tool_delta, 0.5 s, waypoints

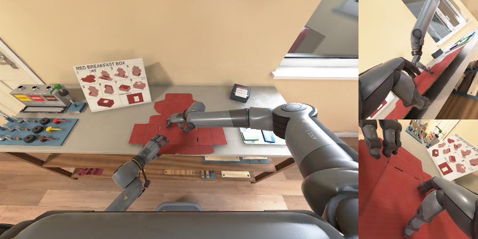R -18 650 443, -1 100 1, -92 -2 38, 96, tips 17 -14 121, 29 106 123, 6 105 125, -18 107 121. L -87 609 293, 37 76 53, -44 65 -63, 66, tips 18 -4 123, 27 -85 125, 6 -87 124, -16 -84 121. Base. Head 0 52. Camera 670, 0 79 62, 100 0 0

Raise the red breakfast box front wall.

R501497513503501500500t501501500i500500500m500505500r500500500 L470453508483493491480t499490501i500507500m500508501r500507500 B500500500
